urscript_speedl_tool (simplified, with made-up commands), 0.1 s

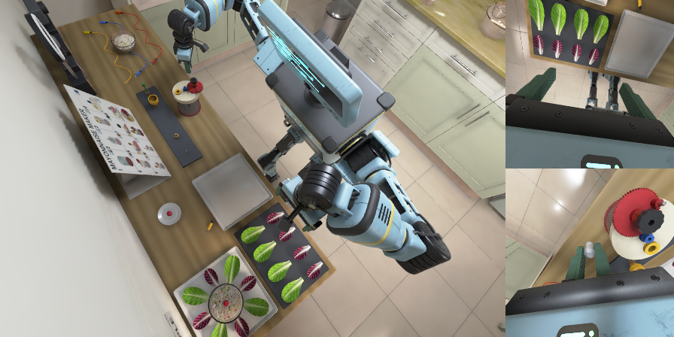R -199 819 810, -1 100 0, -4 0 -100, 17. L 177 636 147, 0 100 0, -58 0 81, 110. Base. Camera 1819, 9 92 38, 99 -10 0

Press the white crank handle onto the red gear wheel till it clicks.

right: speedl(in_tool([0.009, 0.017, -0.053, -0.01, -0.01, -0.74]), a=5)
right: rq_move(255)
left: speedl(in_tool([0.000, 0.000, 0.000, 0.00, 0.00, 0.00]), a=5)
left: rq_move(0)
set_base([0.000, 0.000, 0.00])
